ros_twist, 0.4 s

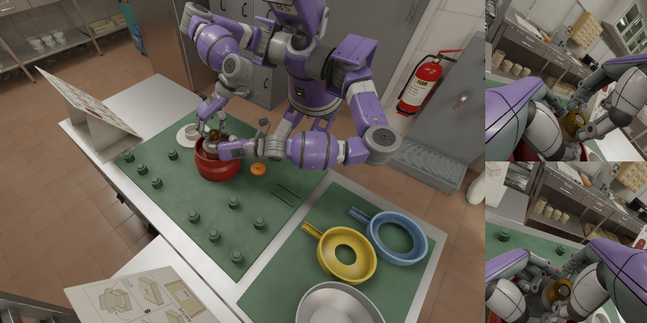R 533 -39 1046, 0 0 -100, 89 -45 0, 32, tips 16 23 124, 24 70 125, 7 70 125, -10 43 56. L 535 -35 1018, -20 -94 -29, -98 21 0, 26, tips 15 -18 124, 15 -74 125, 6 -45 64, -10 -43 57. Base. Camera 892 434 1585, -46 -44 -77, -66 75 -4

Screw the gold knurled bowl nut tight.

right_twist: {linear: {x: -0.002, y: 0.000, z: -0.002}, angular: {x: 0.01, y: 0.01, z: 2.09}}
right_gripper: {position: 0.042}
right_thumb: {thumb_x: 0.001, thumb_y: -0.013, thumb_z: 0.001}
right_index: {index_x: 0.000, index_y: 0.012, index_z: 0.000}
right_middle: {middle_x: 0.000, middle_y: 0.010, middle_z: 0.000}
right_ring: {ring_x: 0.000, ring_y: -0.002, ring_z: 0.012}
left_twist: {linear: {x: 0.000, y: 0.000, z: 0.000}, angular: {x: 0.00, y: 0.00, z: 0.00}}
left_gripper: {position: 0.010}
left_thumb: {thumb_x: 0.002, thumb_y: -0.021, thumb_z: -0.003}
left_index: {index_x: 0.004, index_y: 0.021, index_z: -0.005}
left_middle: {middle_x: 0.000, middle_y: -0.002, middle_z: -0.001}
left_ring: {ring_x: 0.000, ring_y: 0.000, ring_z: -0.002}
cmd_vel: {linear: {x: 0.000, y: 0.000}, angular: {z: 0.000}}
